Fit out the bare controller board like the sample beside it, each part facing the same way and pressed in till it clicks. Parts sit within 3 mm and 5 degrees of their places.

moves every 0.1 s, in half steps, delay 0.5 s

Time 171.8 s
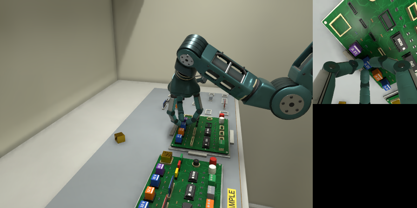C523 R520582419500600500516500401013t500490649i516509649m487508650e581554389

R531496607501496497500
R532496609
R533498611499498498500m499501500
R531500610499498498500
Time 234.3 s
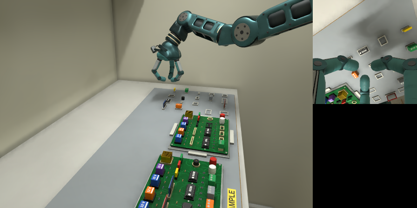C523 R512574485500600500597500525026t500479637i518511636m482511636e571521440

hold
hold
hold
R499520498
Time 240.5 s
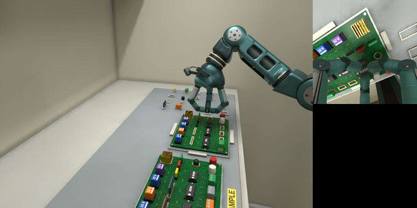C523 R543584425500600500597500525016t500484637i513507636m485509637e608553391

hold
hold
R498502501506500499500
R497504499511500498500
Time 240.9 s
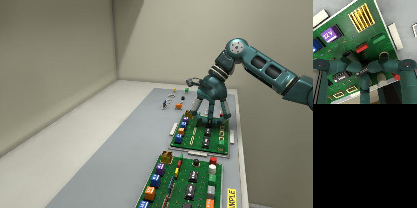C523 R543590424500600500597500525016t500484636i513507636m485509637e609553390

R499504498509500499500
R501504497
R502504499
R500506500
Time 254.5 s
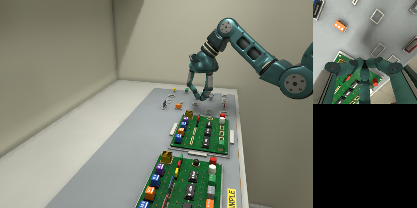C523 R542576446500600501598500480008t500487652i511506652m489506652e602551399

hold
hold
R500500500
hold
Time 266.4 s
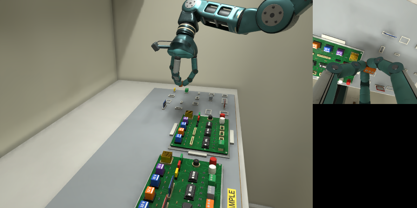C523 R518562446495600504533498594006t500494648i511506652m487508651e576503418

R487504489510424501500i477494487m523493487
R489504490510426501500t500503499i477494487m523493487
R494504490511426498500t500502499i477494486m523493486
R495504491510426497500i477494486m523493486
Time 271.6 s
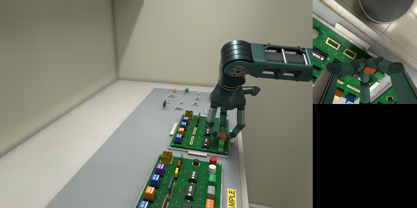C523 R547585399500600500483500401008t500491650i511506651m487508651e610525381

R498502501i475495486m524494486
R499502498i475495486m524494486
Ri475495486m524494486
R503500498i475495486m524494486
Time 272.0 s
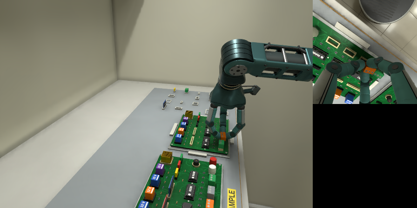C523 R547585398500600500484500401008t500491650i511506651m487508651e610525381

R503502501i475495486m524494486
Ri475495486m524495486
R498504501i475495486m524495486
R498504501i475495486m524495486
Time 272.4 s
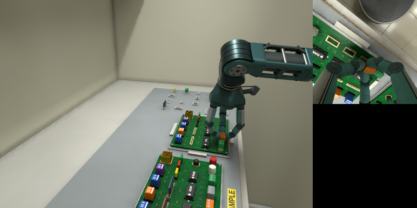C523 R547585398500600500484500401008t500491650i511506651m487508651e610525381

R500506500i475495486m524495486
Ri475495486m524495486
Ri475495486m524495487
Ri475495486m524495487
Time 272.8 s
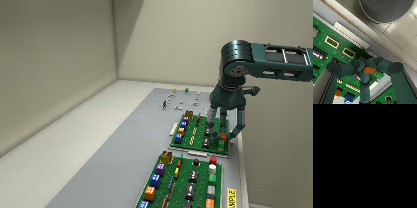C523 R547586398500600500484500401008t500491650i511506651m487508651e610525381

Ri475495486m524495487
R500500500i475495486m524495487
R500498500i475495486m524495487
R499496498i475495486m524495487
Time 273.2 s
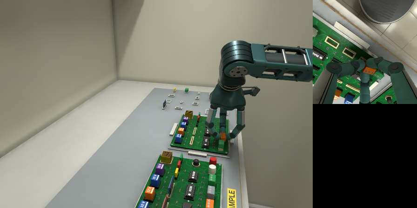C523 R547586398500600500484500401008t500491650i511506651m487508651e610525381

R497494499500498500500i475495486m524495487
R498496501i475495486m524495487
R499500503i475495486m524495487
R500502500i475495486m524495487
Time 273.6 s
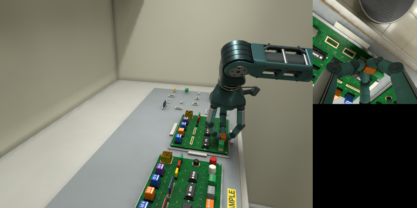C523 R547586398500600500484500401008t500491650i511506651m487508651e610525381

R498502497i475495486m524495487
R500500496i475495486m524495487
R503500498i475495486m524495487
R504502502i475495486m524495487
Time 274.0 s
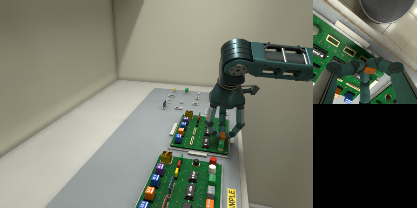C523 R547585398500600500485500401008t500491650i511506651m487508651e610525381

R501502502i475495486m524495487
R498504501i475495486m524495487
R497506499i475495486m524495487
Ri475495486m524495487
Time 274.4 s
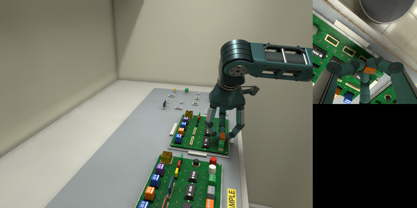C523 R547585398500600500485500401008t500491650i511506651m487508651e610525381

R500504500i475495486m524495487
Ri475495486m524495487
Ri475495486m524495487
Ri475495486m524495487
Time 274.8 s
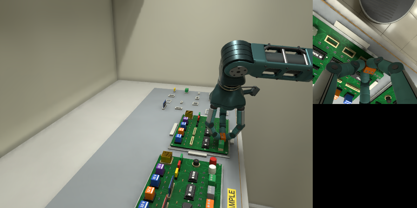C523 R547586398500600500485500401008t500491650i511506651m487508651e610525381

R500500500i475495486m524495487
R500496500i475495486m524495487
R500496500i475495486m524495487
R500496500500498500500i475495486m524495487
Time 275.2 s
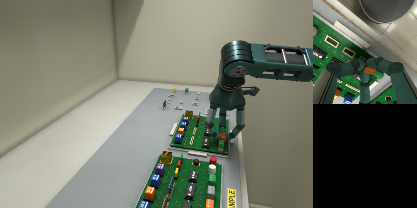C523 R547586398500600500485500401008t500491650i511506651m487508651e610525381

R501498502500496500500i475495486m524495487
R500500504i475495486m524495487
R498500501i475495486m524495487
R498500497i475495486m524495487
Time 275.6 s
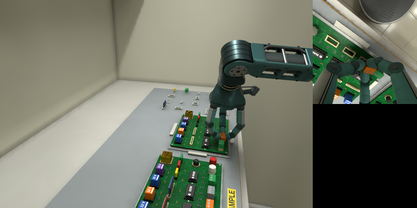C523 R547585398500600500485500401008t500491650i511506651m487508651e610525381

R500502496i475495486m524495487
R504502500i475495486m524495487
Ri475495486m524495487
R501500502i475495486m524495487
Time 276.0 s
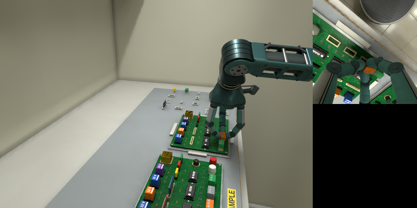C523 R547585398500600500487500401008t500491650i511506651m487508651e610525381

R498504501i475495486m524495487
R497506499i475495486m524495487
R497506499i475495486m524495487
Ri475495486m524495487
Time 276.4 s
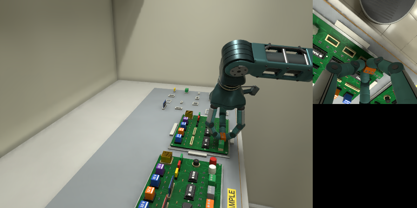C523 R547585398500600500487500401008t500491650i511506651m487508651e611525381

Ri475495486m524495487
Ri475495486m524495487
Ri475495486m524495487
R500500500i475495486m524495487
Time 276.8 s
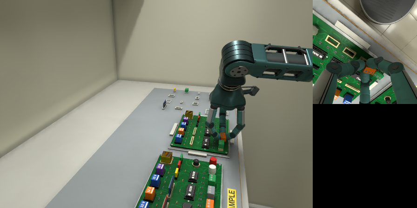C523 R547586398500600500487500401008t500491650i511506651m487508651e610525381

R502494499i475495486m524495487
R502494503497506502500i475495486m524495487
R502496508490514503500i475495486m524495487
R504498511484518505500i475495486m524495487
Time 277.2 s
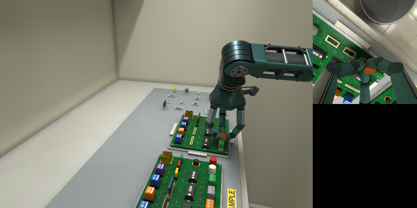C523 R547586398500600500487500401008t500491650i511506651m487508651e610525381

R503500512482520506500i475495486m524495487
R503502512484520505500i475495486m524495487
R502502511486518504500i475495486m524495487
R501502506490512503500i475495486m524495487
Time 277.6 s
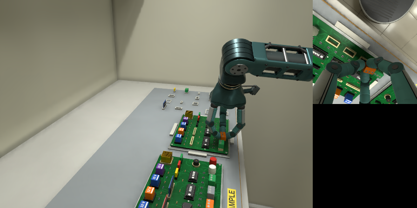C523 R547585399499600497482497402008t500491650i511506651m487508651e611525381

Ri475495486m524495487
Ri475495486m524495487
Ri475495486m524495487
Ri475495486m524495487
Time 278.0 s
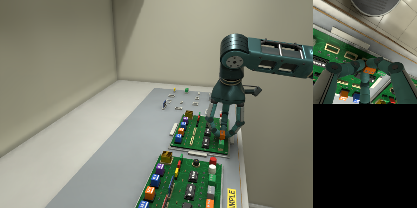C523 R548585401495599487471486405008t500491650i511506651m487508651e611525382

R500502500498500497500i475495486m524495487
R497502499494498494500i475495486m524495487
R497504499494496494500i475495486m524495487
Ri475495486m524495487
R501504502i475495486m524495487
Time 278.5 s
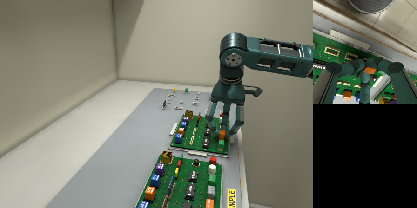C523 R548585401493598484468483407008t500491650i511506651m487508651e611525383

Ri475495486m524495487
R500504500i475495486m524495487
Ri475495486m524495487
R500504500i475495486m524495487
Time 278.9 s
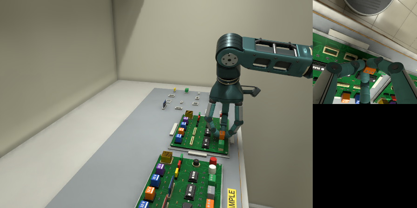C523 R548586401497598481469481407008t500491650i511506651m487508651e609525383

R500504500i475495486m524495487
Ri475495486m524495487
R500502500i475495486m524495487
Ri475495486m524495487
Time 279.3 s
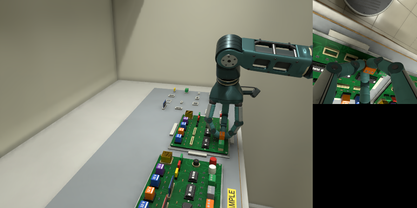C523 R548587401496598481469481407008t500491650i511506651m487508651e609525383

Ri475495486m524495487
Ri475495486m524495487
Ri475495486m524495487
Ri480492488m520492489
Rt499500500i490498495m510498496
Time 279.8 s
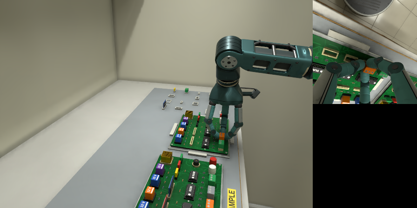C523 R548587401496598481469481407008t500491650i511506651m487508651e609525383

Ri500500501m501500500
Rt500499500i501500500m499500500
Rt500498500i501501500m499501500
Rt500497500i501501499m499501499
Rt500495500i503502499m497502499
Rt500492501i505503500m495503500
Rt500491502i505503501m495503501
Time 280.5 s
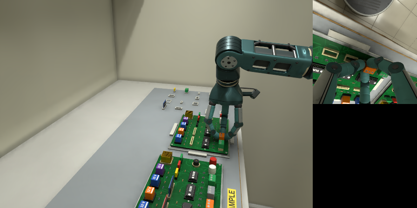C523 R548587401496598481469481407010t500491650i512507652m485508652e609525383

Rt500490503m498501501
Rt500490504m501500501
R501502502t500490504
Rt500489504
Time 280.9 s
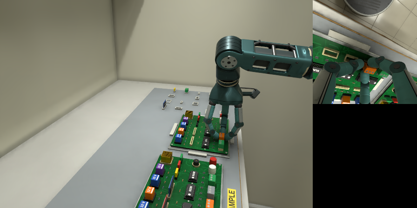C523 R548587401496598481469481407016t500488650i514508651m483510651e609525383

R500502500504500500500t500488504
R499498498514496496500t500487504
R500496496520494495500t500487504
R499496494523494496500t500488504
R500496496520496498500
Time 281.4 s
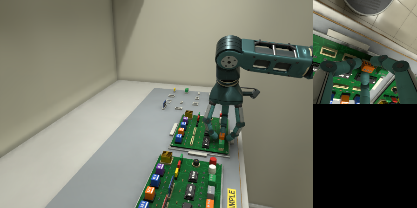C523 R547587400496598481469481407023t500484650i518511652m481511652e609525383

R500496496515496498500
R499498498t500503500
Rt500508498
Rt500508498
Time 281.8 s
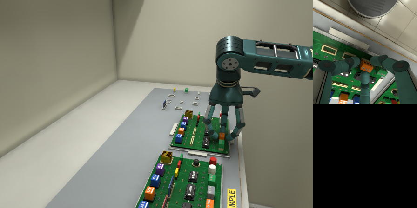C523 R547586400499600491471491405028t500476653i518511652m481511652e609525382

Rt500506498
Rt500504499i499499500m501500500
Rt500506499i496497500m504498500
hold
